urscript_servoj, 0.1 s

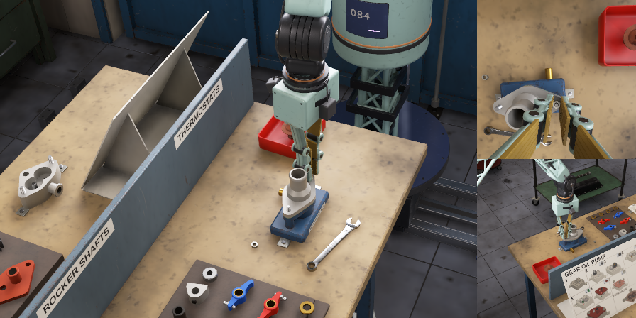R joints -8 45 100 0 34 -69, 821 113 99, 0 0 -100, -98 21 -1, 12. Torso joints 165. Camera 1946 618 1296, -63 -38 -68, -44 89 -9
servoj([-0.1429, 0.7888, 1.7470, -0.0051, 0.6013, -1.2112])
rq_move(237)
set_torso([0.165])

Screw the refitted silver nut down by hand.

servoj([-0.1421, 0.7902, 1.7430, -0.0018, 0.6085, -0.8358])
rq_move(244)
